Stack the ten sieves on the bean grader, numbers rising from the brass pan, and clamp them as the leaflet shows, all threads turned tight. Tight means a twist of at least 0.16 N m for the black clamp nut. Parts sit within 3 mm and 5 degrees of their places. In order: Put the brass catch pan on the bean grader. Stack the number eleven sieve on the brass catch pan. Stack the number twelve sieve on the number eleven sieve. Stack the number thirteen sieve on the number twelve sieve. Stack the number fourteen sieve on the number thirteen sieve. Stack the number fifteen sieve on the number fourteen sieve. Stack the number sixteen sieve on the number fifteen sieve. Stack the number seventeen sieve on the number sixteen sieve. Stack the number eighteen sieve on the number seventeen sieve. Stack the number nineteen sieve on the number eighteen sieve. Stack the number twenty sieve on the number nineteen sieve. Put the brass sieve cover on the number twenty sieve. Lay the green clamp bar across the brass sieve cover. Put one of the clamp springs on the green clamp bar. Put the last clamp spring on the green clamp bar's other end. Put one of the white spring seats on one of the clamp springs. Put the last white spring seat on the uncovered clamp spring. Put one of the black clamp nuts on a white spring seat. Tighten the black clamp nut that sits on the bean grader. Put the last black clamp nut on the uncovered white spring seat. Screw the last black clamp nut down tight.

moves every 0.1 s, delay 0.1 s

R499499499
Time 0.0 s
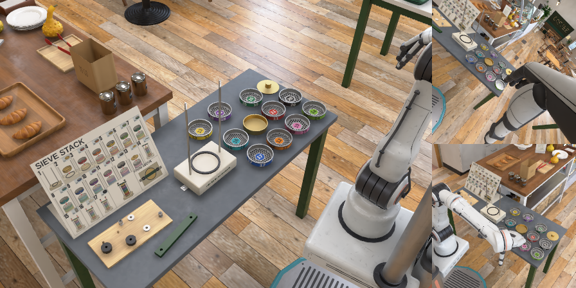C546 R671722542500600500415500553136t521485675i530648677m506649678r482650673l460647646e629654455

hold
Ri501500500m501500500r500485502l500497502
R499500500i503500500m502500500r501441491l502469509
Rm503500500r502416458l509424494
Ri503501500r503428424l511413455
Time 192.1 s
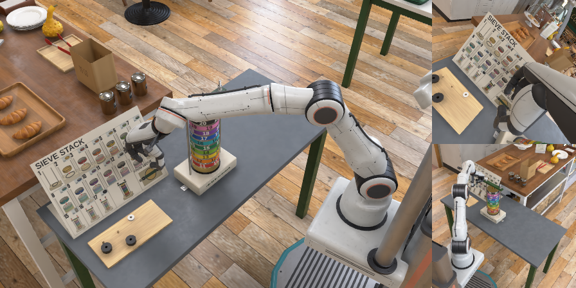C546 R440779485506600498413506550018t524539655i524594656m509561605r486557594l469556585e570696470

R482544483502495504500
R483544482501495504500
R481544482500494504500
R480543482500494503500
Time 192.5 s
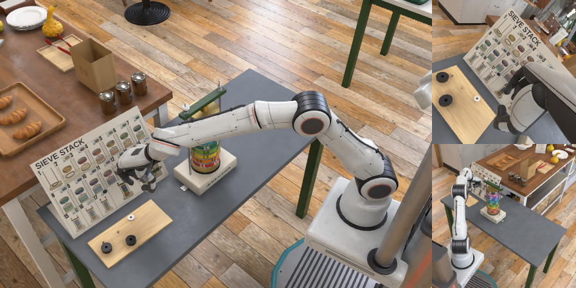C546 R431799477503600501410502543018t524539655i524594656m509561605r486557594l469556585e562703468

R483540484499495502500
R487535488499497502500
R493525494499498502500
R497517497
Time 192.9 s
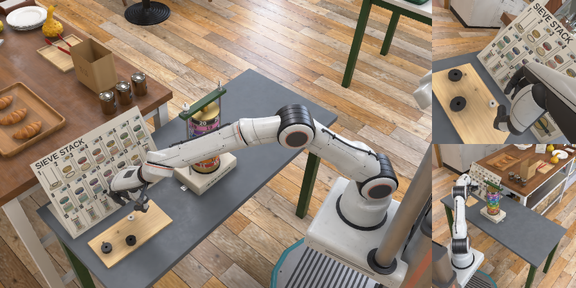C546 R424817470501600500407501536018t524539655i524594656m509561605r486557594l469556585e552713466

R500508500
R501502501500500501500
hold
hold
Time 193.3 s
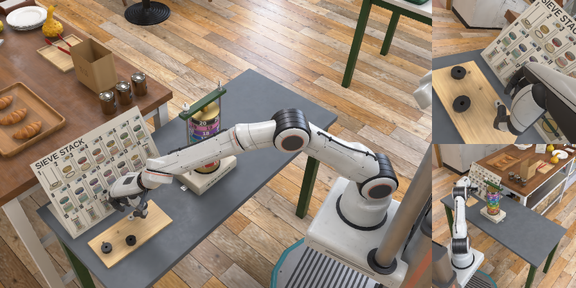C546 R423822469500600500406500535018t524539655i524594656m509561605r486557594l469556585e551715466

R502507501
R503516501
R503520501
R501515500t500503500i500497500
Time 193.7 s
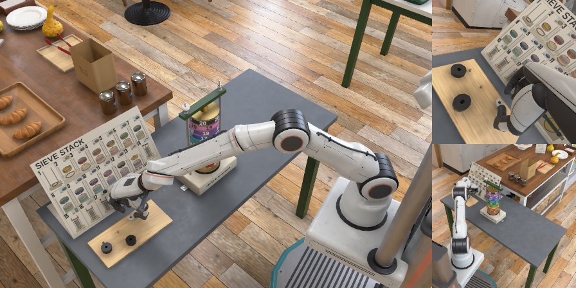C546 R423825469500600500406500535018t524539655i524594656m509561605r486557594l469556585e550716466

R501509500t500509500i501492500
Rt500501500i500499500
R501500500t500502499i500498499m500500498r500500498l501500498
Rt501503498i501496498m500499495r500500496l501501496
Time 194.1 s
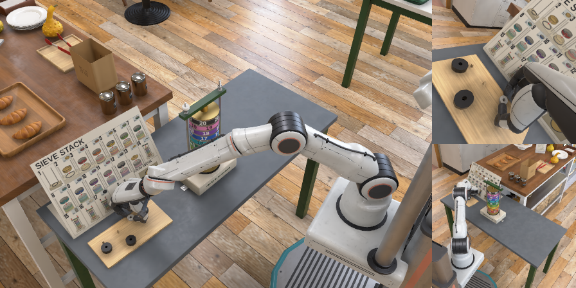C546 R423830469500600500406500535010t524545655i525589656m509561605r486557594l469556585e549718466

Rt501506498r500500496
R501498500m500500495r500500496l501501496
R501496501t500504499i500496499m500500495r500500496l501501497
R501496501r500500496l501501497
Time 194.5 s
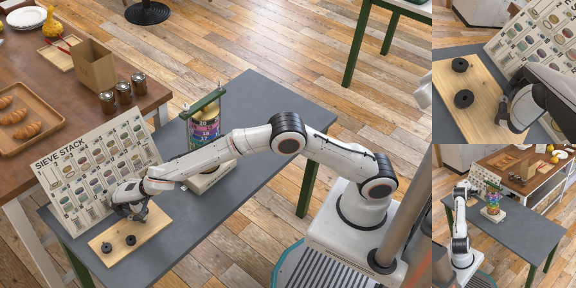C546 R423830469500600500406500535007t525546653i525587655m509561600r486557590l470557581e549718466

R502496500t500504499m500500496r500501496l500501497
R502495500t500504499i500496499m500500496r500501496l500500497
R501493500i501496499m500500496r500501496l500500497
R501493500t501505499m500501496r499501496l500501497
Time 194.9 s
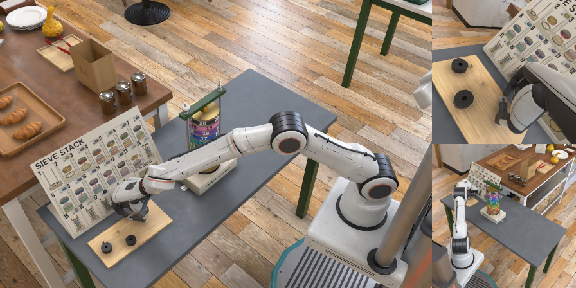C546 R423829469500600500406500535005t525547654i525586655m509561594r486558585l470558577e549718466

R501495500i501495498l500501497
Ri501495499m500502498r499502498
Rt500505498m500502498r500502498l500501498
Rt500506497
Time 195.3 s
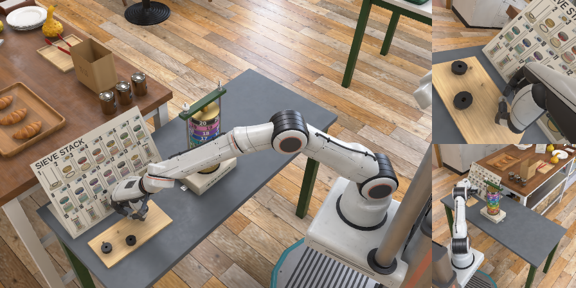C546 R423827469500600500406500535005t525548655i526586656m509562590r486559581l469559573e550717466

R501497501
R502490501
R503481502i501494497r499501499
R506469505500501500500
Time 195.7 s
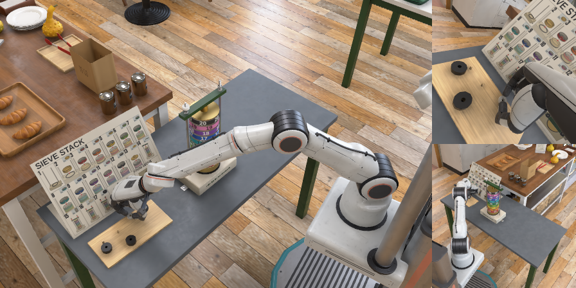C546 R423826469500600500406500535006t524548654i526586657m509564589r486560580l469560572e550716466

R510462509500502500500
R515456514500503500500
R520453518500503499500
R522452519500504499500
